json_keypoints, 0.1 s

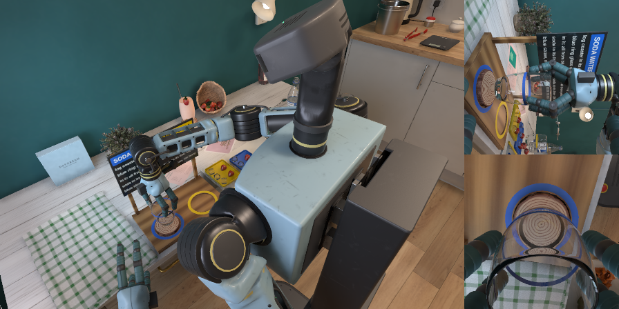R 445 137 133, 0 0 -100, -100 -7 0, 61, tips 19 -37 131, 19 39 131, -19 38 131, -19 -38 131. L 312 310 166, 86 -51 -7, 3 -8 100, 112, tips 19 66 131, 19 -66 131, -19 -66 131, -19 66 131. Base. Camera -126 384 823, 53 -54 -65, -73 -68 -4
{"right": {"points": [444.6, 137.8, 252.9, 484.9, 140.2, 132.9, 404.6, 134.6, 132.9], "thumb": [19.4, -37.5, 130.6], "index": [18.6, 39.2, 131.2], "middle": [-18.6, 38.1, 131.1], "ring": [-18.6, -37.8, 131.1]}, "left": {"points": [209.1, 370.6, 173.9, 314.3, 304.5, 231.3, 309.9, 314.8, 100.1], "thumb": [18.6, 66.1, 131.1], "index": [18.6, -66.1, 131.0], "middle": [-18.6, -66.1, 131.0], "ring": [-18.6, 66.1, 131.0]}, "base": [0.0, 0.0, 0.000]}

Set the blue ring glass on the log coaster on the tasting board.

{"right": {"points": [444.7, 137.7, 241.2, 477.8, 139.5, 121.3, 412.0, 134.9, 121.2], "thumb": [18.9, -16.9, 126.8], "index": [19.6, 6.3, 124.2], "middle": [-17.6, 7.1, 124.1], "ring": [-17.6, -7.8, 124.1]}, "left": {"points": [208.9, 370.6, 174.0, 314.1, 304.4, 231.4, 309.8, 314.9, 100.2]}, "base": [-0.2, -0.2, 0.000]}
